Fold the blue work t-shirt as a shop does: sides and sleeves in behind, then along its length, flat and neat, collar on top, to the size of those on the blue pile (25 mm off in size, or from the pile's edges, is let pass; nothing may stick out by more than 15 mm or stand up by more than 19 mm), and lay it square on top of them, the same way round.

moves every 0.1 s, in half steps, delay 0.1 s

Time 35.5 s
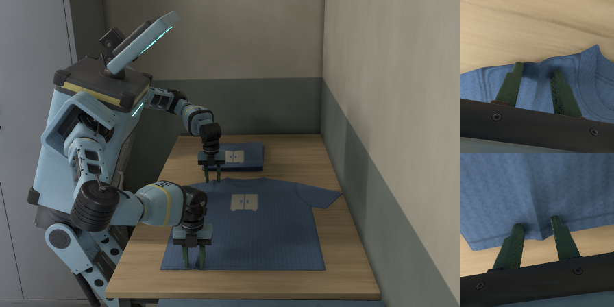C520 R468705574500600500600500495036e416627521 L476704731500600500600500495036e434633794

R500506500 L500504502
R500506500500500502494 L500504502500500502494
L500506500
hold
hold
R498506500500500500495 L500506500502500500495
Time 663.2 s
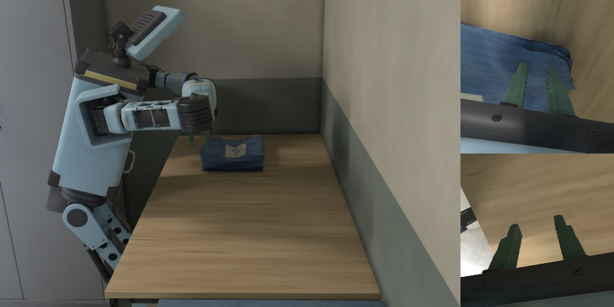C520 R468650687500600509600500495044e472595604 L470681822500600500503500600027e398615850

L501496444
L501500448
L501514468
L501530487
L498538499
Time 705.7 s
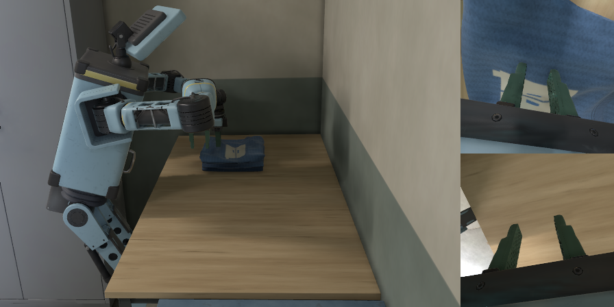C520 R468650687500600509600500495044e472595604 L483682784501600500504500600026e425619838

L568498480500500496500
L569498478500500496497
L569498478
L566500479502500496496
L568500480500500496500
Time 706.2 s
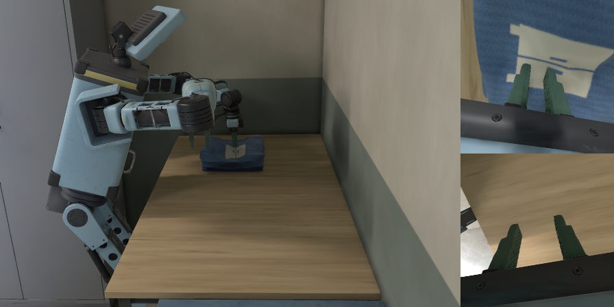C520 R468650687500600509600500495044e472595604 L502681778504600500504500600015e438620828

L568500480500500496497
L566500479e541494450
L567500477500500496497
L568498480
L563502482
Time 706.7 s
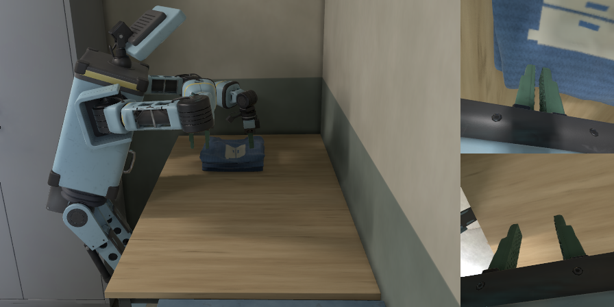C520 R468650687500600509600500495044e472595604 L520681772508600500504500600008e449620815

L538512488
L513524495
L499530497
L497532497
L497532497
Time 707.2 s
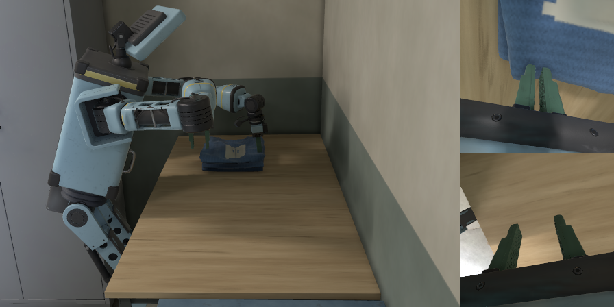C520 R468650687500600509600500495044e472595604 L527686770508600499504500600008e454622806

L497528497
L499516497
hold
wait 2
L500502500
L498506499
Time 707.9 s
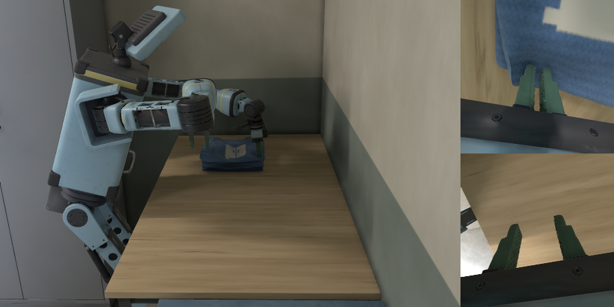C520 R468650687500600509600500495044e472595604 L527690769508600500504500600008e454625805

L498510499
L500510500
L500510500
L498510499
L498510499
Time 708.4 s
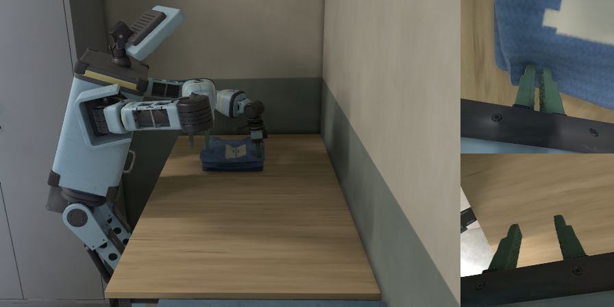C520 R468650687500600509600500495044e472595604 L527691769508600500504500600008e454626805

hold
L500510500500500500500
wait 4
L499510497
L498510495
L497510492
L498510490
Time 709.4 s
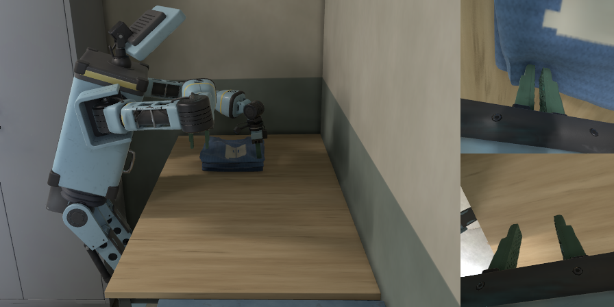C520 R468650687500600509600500495044e472595604 L527692769509600500504500600008e454626805

L496510489
L496510489
hold
hold
hold
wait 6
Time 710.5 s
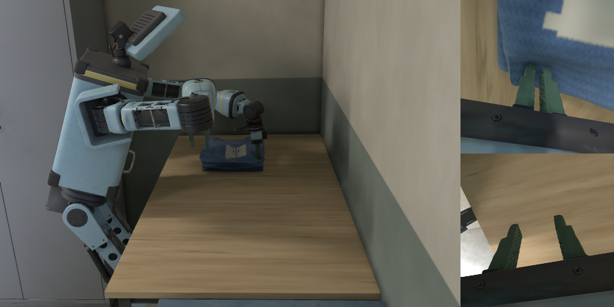C520 R468650687500600509600500495044e472595604 L526692768509600500504499600008e454626804

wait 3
L498492495
L497472497497500501512
L500448500
L498432504500498500521
L483432510499500502500
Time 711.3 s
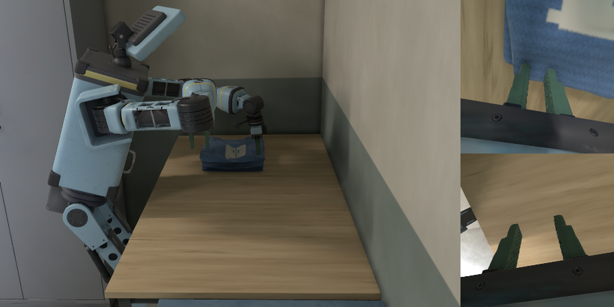C520 R468650687500600509600500495044e472595604 L526684768509600500504500600027e454623806

L464442517499500506509e484468537
L456444525499500508500
L456444525500500509509
L456444525501500507500
L457444523499500506509
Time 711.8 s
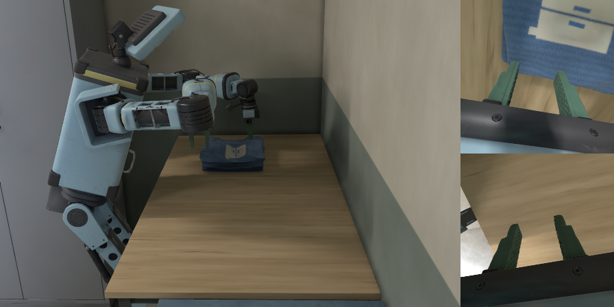C520 R468650687500600509600500495044e472595604 L516668773503600500503500600047e450615815

L456444525499500508500
L455444524500500509509
L455442524500500509500
L456444525500500509509e477470527
L456444525499500506500e477468527
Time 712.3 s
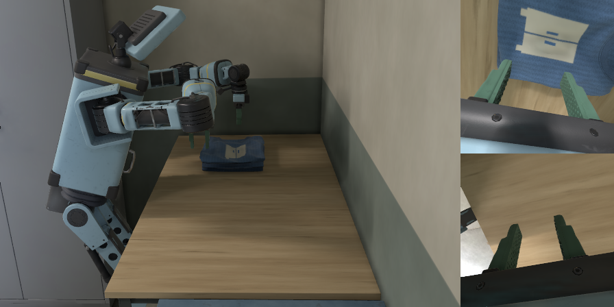C520 R468650687500600509600500495044e472595604 L504652780497600500503500600071e444609824

L456444525499500506509
L456444525500500509500
L457444523500500509509e477456518
L455444522500500509500e469442521
L455442524499500506509e464442522
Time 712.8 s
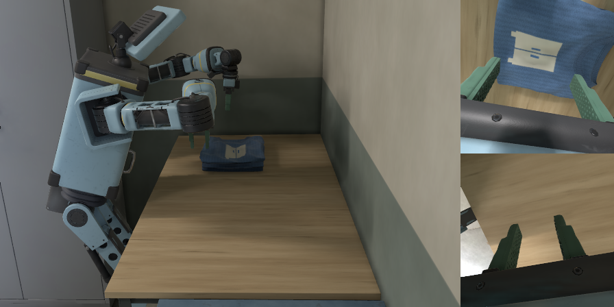C520 R468650687500600509600500495044e472595604 L492636786490600500503500600092e437600831

L456446525499500506500e463446519
L456444525500500509509e465450515
L456444525500500509500e469454511
Re500500500 L460448522499500506500e467458510
L475466513500500504500e478472506
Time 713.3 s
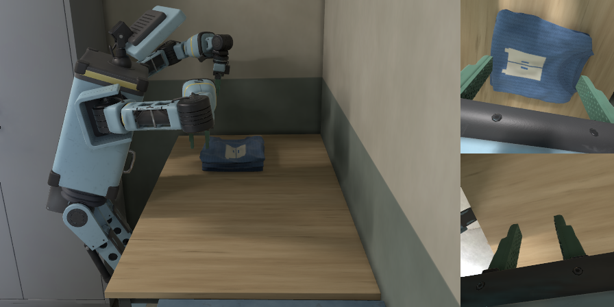C520 R468650687500600509600500495044e472595604 L480621793484599500503501600110e427586835

hold
hold
L502502501
hold
hold
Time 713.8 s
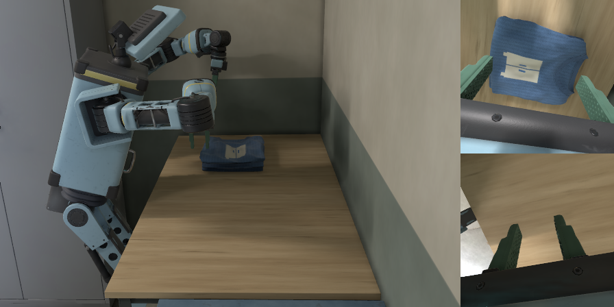C520 R468650687500600509600500495044e472595604 L478618794482598500503500600110e425582836

hold
hold
hold
hold
hold
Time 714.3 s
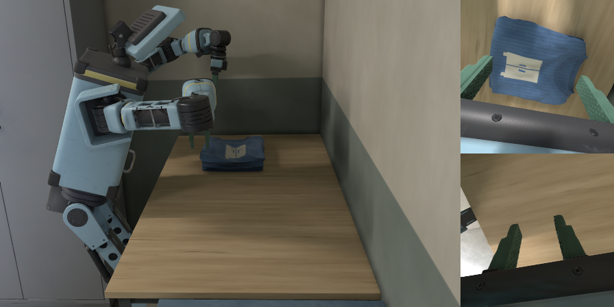C520 R468650687500600509600500495044e472595604 L478618794482598500503500600110e425582836

hold
hold
hold
hold
hold
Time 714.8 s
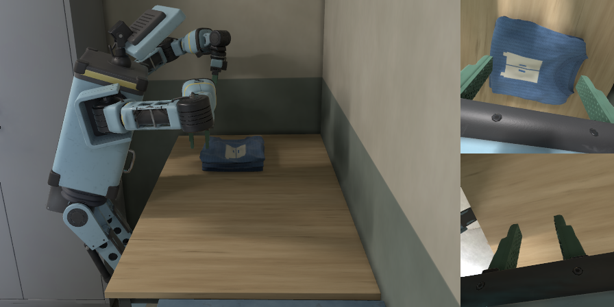C520 R468650687500600509600500495044e472595604 L478618794482598500503500600110e425582836

done
